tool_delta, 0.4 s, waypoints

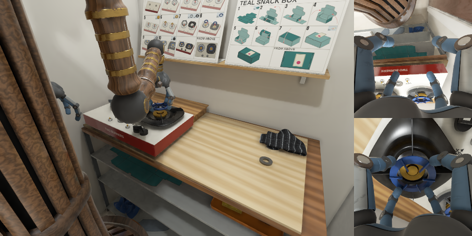R -100 383 886, 0 100 0, -82 0 57, 103, tips 0 -65 178, 64 -2 178, 1 58 178, -57 -1 178. L -530 379 712, 9 99 11, -99 10 -10, 120, tips 0 70 179, 69 0 179, 0 -69 179, -69 0 179. Base. Camera 1362, -1 47 88, 100 1 0

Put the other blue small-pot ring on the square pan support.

R500499501499499499486t500509499i486498498m500490498r509499498 L500500500500500500501t500500500i500500500m500500500r500500500 B500500500
